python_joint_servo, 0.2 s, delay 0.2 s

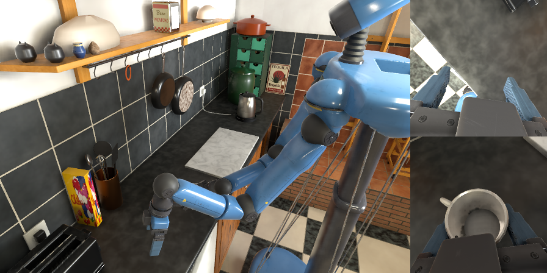R joints -56 32 54 -49 -77 84, 543 174 70, 71 -26 -65, -34 -94 0, 81. L joints 40 32 95 0 -113 0, 506 573 218, 19 16 -97, 64 -77 0, 94. Torso joints 795. Camera 136 1030 943, 34 -80 -50, -92 -40 3
right.servo_j([-0.974, 0.565, 0.944, -0.855, -1.343, 1.460])
right.gripper.move(0.081)
left.servo_j([0.698, 0.563, 1.659, 0.001, -1.974, -0.001])
left.gripper.move(0.094)
torso.move(0.795)

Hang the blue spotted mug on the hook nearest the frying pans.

right.servo_j([-0.882, 0.464, 1.349, -0.766, -1.372, 1.245])
right.gripper.move(0.066)
left.servo_j([0.697, 0.563, 1.659, 0.000, -1.974, 0.000])
